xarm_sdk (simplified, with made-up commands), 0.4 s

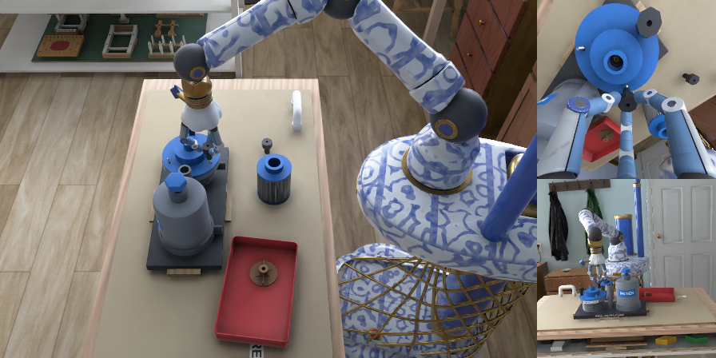R 596 59 975, -1 -2 -100, -89 -46 2, 22, tips 0 -18 146, 17 10 146, -17 9 146. Base. Camera 268 817 1874, 14 -60 -78, -97 -23 0
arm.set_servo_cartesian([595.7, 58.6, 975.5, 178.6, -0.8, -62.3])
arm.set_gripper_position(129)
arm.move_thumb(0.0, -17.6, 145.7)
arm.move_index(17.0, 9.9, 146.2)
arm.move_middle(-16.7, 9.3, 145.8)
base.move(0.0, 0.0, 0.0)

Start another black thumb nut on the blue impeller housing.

arm.set_servo_cartesian([595.9, 59.5, 969.4, 178.7, -0.8, -62.3])
arm.set_gripper_position(42)
arm.move_thumb(0.0, -4.3, 139.0)
arm.move_index(-1.0, -2.1, 135.2)
arm.move_middle(1.3, 2.3, 135.8)
base.move(-0.1, 0.0, 0.0)
